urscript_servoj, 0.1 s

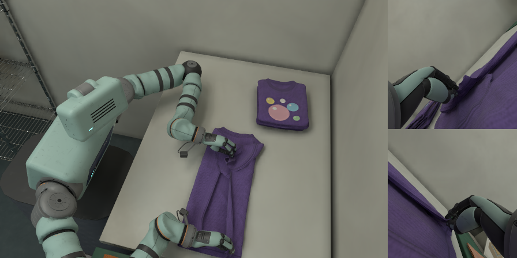R joints 83 70 -66 127 29 -89 118, 636 -173 26, 65 0 -76, 76 0 65, 0, tips 10 37 102, 20 45 104, 3 48 105. L joints 82 68 -63 138 39 -107 124, 579 151 40, 65 1 -76, -76 0 -65, 0, tips 10 -39 102, 18 -45 105, 3 -46 105. Torso joints 92. Base. Camera 618 -514 1018, -15 60 -79, 97 25 0
servoj([1.4414, 1.2229, -1.1603, 2.2126, 0.5126, -1.5565, 2.0671]) # right
rq_move(255) # right
set_thumb([0.010, 0.037, 0.102]) # right
set_index([0.020, 0.045, 0.104]) # right
set_middle([0.003, 0.048, 0.105]) # right
servoj([1.4258, 1.1867, -1.1076, 2.4137, 0.6743, -1.8726, 2.1688]) # left
rq_move(255) # left
set_thumb([0.010, -0.039, 0.102]) # left
set_index([0.018, -0.045, 0.105]) # left
set_middle([0.003, -0.046, 0.105]) # left
set_torso([0.092])
set_base([0.000, 0.000, 0.0000])

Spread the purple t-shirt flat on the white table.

servoj([1.4395, 1.2218, -1.1620, 2.2104, 0.5099, -1.5542, 2.0672]) # right
set_thumb([0.015, 0.057, 0.092]) # right
set_index([0.017, 0.031, 0.098]) # right
set_middle([0.004, 0.039, 0.100]) # right
servoj([1.5991, 1.2329, -1.3088, 2.4165, 0.6937, -1.8522, 2.2873]) # left
set_thumb([0.015, -0.058, 0.092]) # left
set_index([0.016, -0.028, 0.096]) # left
set_middle([0.003, -0.038, 0.101]) # left
set_base([0.000, 0.000, 0.0002])
